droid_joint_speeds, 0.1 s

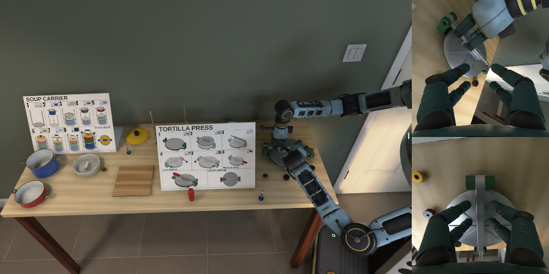R joints 49 14 -42 67 39 -100 106, 557 -140 70, -1 0 -100, 27 -96 0, 30, tips 19 -23 131, 19 23 131, -19 23 131, -19 -23 131. L joints 43 26 -51 92 85 -64 103, 478 -42 155, -1 -78 -62, -48 -54 69, 35, tips 19 26 131, 19 -26 131, -19 -26 131, -19 26 131. Torso joints 739. Base. Camera 533 838 1080, 26 -65 -71, -94 -33 -4

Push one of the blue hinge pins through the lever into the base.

[0.07, 0.04, 0.07, 0.21, 0.06, -0.25, 0.07, 0.73, 0.000, 0.000, 0.000, 0.000, 0.000, 0.000, 0.000, 0.000, 0.000, 0.000, 0.000, 0.000, 0.00, 0.00, 0.00, 0.00, 0.00, 0.00, 0.00, 0.69, 0.000, 0.000, 0.000, 0.000, 0.000, 0.000, 0.000, 0.000, 0.000, 0.000, 0.000, 0.000, 0.000, 0.000, 0.000, 0.00]
